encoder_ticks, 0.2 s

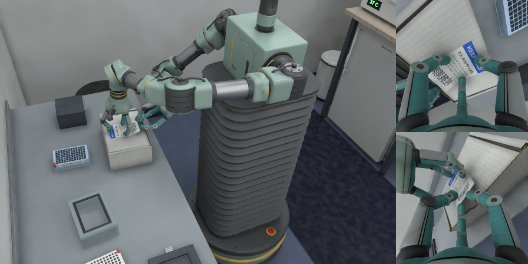R joints 46 19 -79 134 49 -153 -40, 475 -61 930, 89 -5 -46, -46 3 -89, 21, tips 0 -17 146, 16 9 147, -17 9 147. L joints 92 -1 -101 67 121 -95 -87, 559 -64 920, 7 -1 -100, 99 -7 7, 52, tips 0 34 146, 29 -17 147, -30 -17 147. Torso joints 366. Base. Camera 737 1014 1842, -32 -68 -66, -92 39 4
2572,2267,1145,3574,2605,312,1591,21,0,-17,146,16,9,147,-17,9,147,3098,2036,903,2812,3422,971,1053,52,0,34,146,29,-17,147,-30,-17,147,366,0,0,2048

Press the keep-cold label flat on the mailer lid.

2582,2317,1210,3639,2713,333,1544,18,0,-18,147,15,9,147,-15,8,147,3091,2033,905,2793,3434,964,1039,52,0,34,146,29,-16,147,-31,-17,148,365,0,0,2048
